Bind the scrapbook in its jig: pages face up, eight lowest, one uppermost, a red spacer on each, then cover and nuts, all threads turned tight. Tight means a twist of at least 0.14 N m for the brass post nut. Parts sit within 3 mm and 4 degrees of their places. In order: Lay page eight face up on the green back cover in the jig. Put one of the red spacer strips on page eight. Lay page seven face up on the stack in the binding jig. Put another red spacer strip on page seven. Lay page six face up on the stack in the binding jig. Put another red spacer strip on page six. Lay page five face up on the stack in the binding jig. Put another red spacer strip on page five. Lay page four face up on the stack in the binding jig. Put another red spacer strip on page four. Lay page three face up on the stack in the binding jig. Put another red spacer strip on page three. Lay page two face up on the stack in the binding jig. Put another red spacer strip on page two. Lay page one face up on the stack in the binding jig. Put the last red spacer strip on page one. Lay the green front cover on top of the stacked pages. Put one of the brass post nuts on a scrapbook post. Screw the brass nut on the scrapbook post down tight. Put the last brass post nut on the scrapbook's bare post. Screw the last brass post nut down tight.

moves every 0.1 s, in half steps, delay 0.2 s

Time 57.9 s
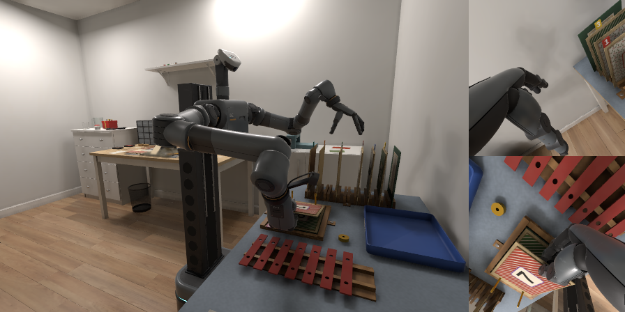C511 R540571409542533585487595470002t516537623i524555625m506555625r486543556e451510429 L627526523500600499411501546096t517513622i529394623m506393625r482393621e589527611

R504504507467500515500
R503504505467500515500t500495500i501506500m500505500r500499501
R502504504468500517500t500496500m500504500r500499503
R497502495468500517500t501490500i501511499m500510500r500499505
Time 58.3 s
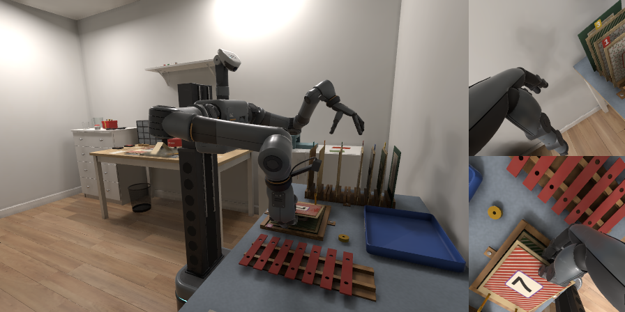C511 R540572409537556575476583449004t516536623i524556625m506557624r486543556e449505430 L627526523500600499411501546096t517513622i529394623m506393625r482393621e589527611

R494502488471500513500i501509500m500509500r500499505
R489498479471500513500t500494500i501506500m500506500r500499505
R488494472472500512500r500499505
R492490468475494508500r500499504
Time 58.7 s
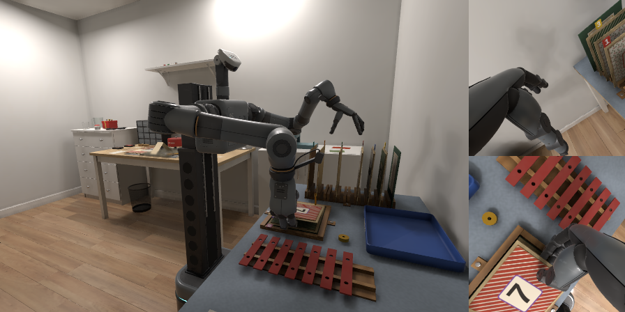C511 R539574407529575559468566432024t517527623i525568624m506567624r487541561e449503430 L627526523500600499411501546096t517513622i529394623m506393625r482393621e589527611

R499488467479486507500
R508484464481476503500
R516480465485470497500r500500501
R518482466486466494500
